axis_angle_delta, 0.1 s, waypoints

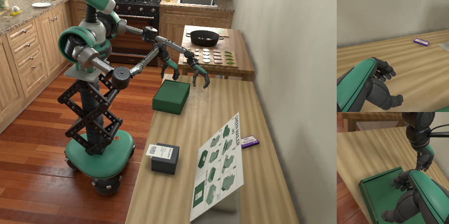R 499 51 143, -15 -8 -99, 86 48 -17, 62, tips 15 8 124, 21 85 125, 4 85 125, -13 87 122, -28 87 110. L 705 51 111, -3 -64 -77, -100 7 -2, 48, tips 15 -15 125, 21 -78 126, 4 -78 125, -13 -79 122, -28 -82 110. Base. Camera 742 -1461 935, -12 81 -57, 98 18 5

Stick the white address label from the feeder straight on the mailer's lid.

right position: 2.6 -7.0 1.0; rotation: 0.59 -0.81 -0.09 7.9; gripper: 3.8; thumb: 0.0 1.4 0.0; index: 0.0 -1.0 0.0; middle: 0.0 -1.1 0.0; ring: 0.0 -1.4 0.0; little: 0.0 -0.9 -0.1
left position: -2.0 1.1 3.5; rotation: 0.34 -0.56 -0.76 10.9; gripper: 3.6; thumb: 0.0 -0.5 0.0; index: 0.0 0.7 0.0; middle: 0.0 0.7 0.0; ring: 0.0 0.7 0.0; little: 0.0 0.4 0.0
base: 0.0 0.0 0.0
